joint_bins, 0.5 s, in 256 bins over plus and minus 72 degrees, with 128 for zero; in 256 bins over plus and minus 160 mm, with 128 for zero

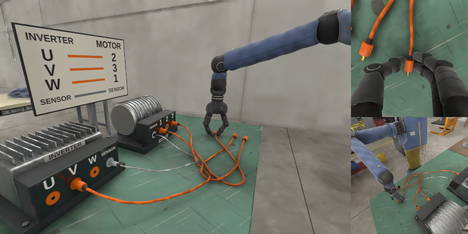R joints 108 49 -125 86 -69 12 81, 829 -486 23, 0 -1 -100, 71 70 0, 17, tips 0 -21 177, 15 17 178, -15 19 179. Torso joints 619. Base. Camera 360 299 389, 67 -68 -30, -71 -70 1

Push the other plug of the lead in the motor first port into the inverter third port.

128 128 128 128 128 128 128 0 128 142 123 128 118 124 128 117 124 128 128 128 128
